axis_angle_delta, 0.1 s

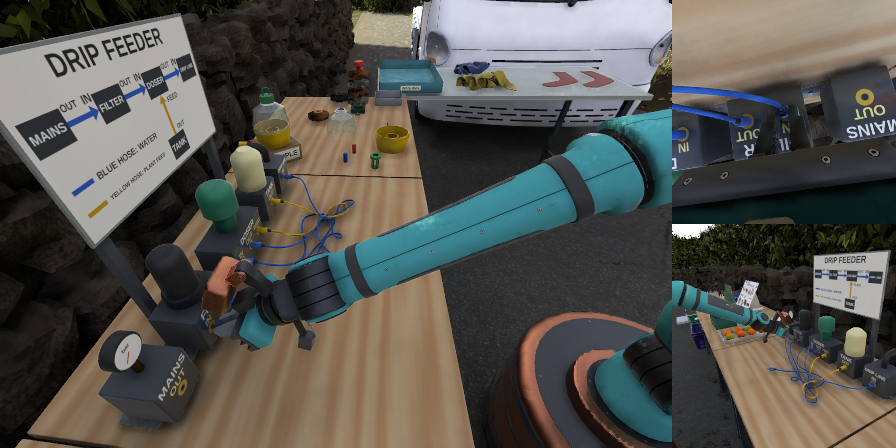R 980 -3 832, 81 -9 -58, 11 99 0, 13. Camera 760 291 1308, 3 -77 -64, -100 -1 -4

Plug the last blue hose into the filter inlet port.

position: 0.5 0.0 0.0; rotation: 0.11 -0.98 0.17 0.2; gripper: 0.0
